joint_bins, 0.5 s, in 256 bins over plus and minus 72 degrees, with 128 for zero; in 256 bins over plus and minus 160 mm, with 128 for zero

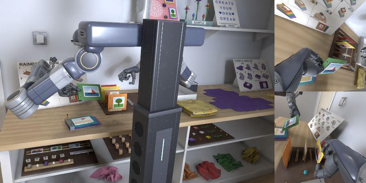R joints 64 59 -73 82 102 -74 -37, 490 -206 144, -15 37 -92, 62 76 20, 25, tips 16 19 107, 17 74 107, 6 44 74, -10 40 66, -22 39 59. L joints 74 55 -83 101 95 -77 67, 412 141 160, -33 -89 -31, -66 -2 75, 0, tips 15 -42 124, 23 -54 125, 6 -53 125, -10 -43 55, -22 -42 51. Torso joints 581. Base. Camera -763 532 556, 79 -53 -30, -54 -84 6

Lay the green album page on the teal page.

124 127 116 119 111 124 76 57 128 127 128 128 125 128 128 128 128 128 128 128 128 128 129 140 134 113 111 141 96 143 0 128 128 128 128 128 128 128 128 128 128 128 128 128 128 128 128 128 128 128
